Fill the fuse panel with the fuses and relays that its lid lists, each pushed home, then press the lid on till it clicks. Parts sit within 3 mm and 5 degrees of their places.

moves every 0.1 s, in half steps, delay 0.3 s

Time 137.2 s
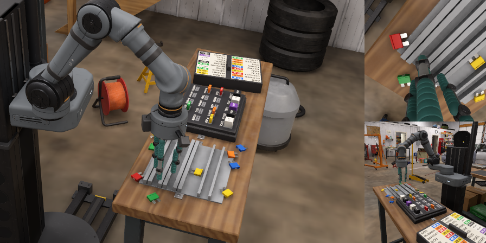C533 R509713513499600501532500595045e462608529

R495512491
hold
hold
hold
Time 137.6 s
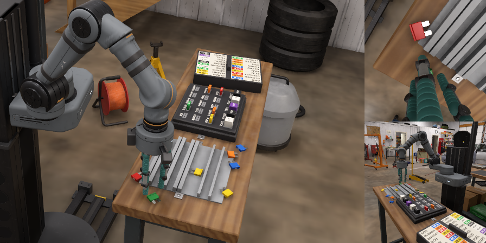C533 R502718504500600501539500592045e458609523

R501514502
R500528500
R500528500
R500520500
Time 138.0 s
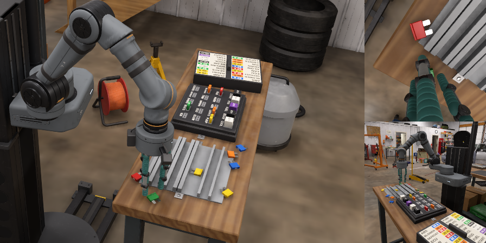C533 R502718504500600500539500592045e459609523

R500512500
hold
hold
R500500500500500500487
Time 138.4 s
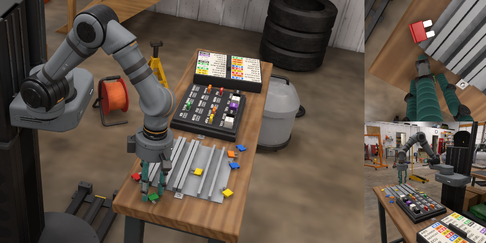C533 R502724504500600500539500592045e461611522

hold
hold
hold
hold
hold
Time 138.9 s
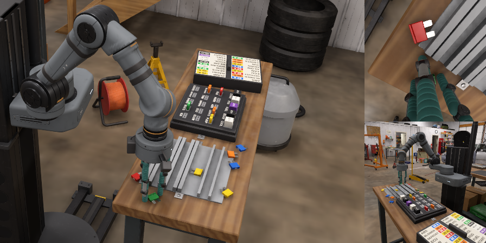C533 R502724504500600500539500592041e462611522

hold
hold
R502478506498494501500
R505456517496486501500
R513448550491460505500
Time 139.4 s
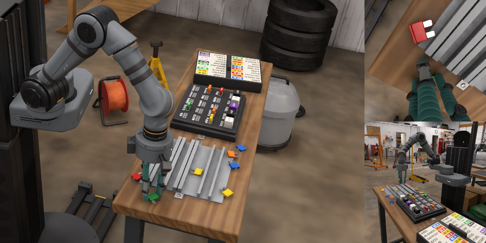C533 R502724504500600500539500592035e462611522

R521452582486430508500
R526462601483416512500
R526476605482414516500
R526484605483412520500
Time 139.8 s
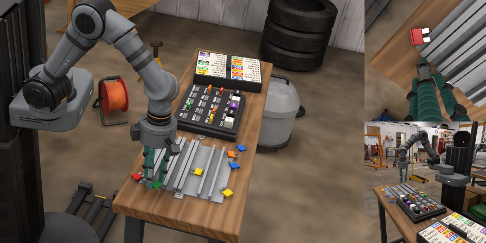C533 R504715511498600495518505598035e460608527

R528490605486412521500
R528490605487414525500
R525490603488416529500e551516572
R526492605488418531500
